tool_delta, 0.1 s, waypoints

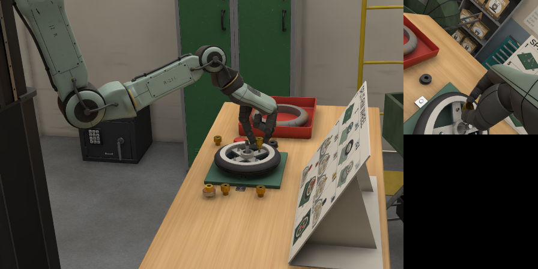R 122 716 1573, 0 100 0, 100 0 -5, 6, tips 19 38 149, 21 72 150, 8 54 76, -14 51 67. Camera 804, -2 41 91, 100 5 0

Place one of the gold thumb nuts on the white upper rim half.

R510501510500500500494t502515495i503486495m500499500r500500500
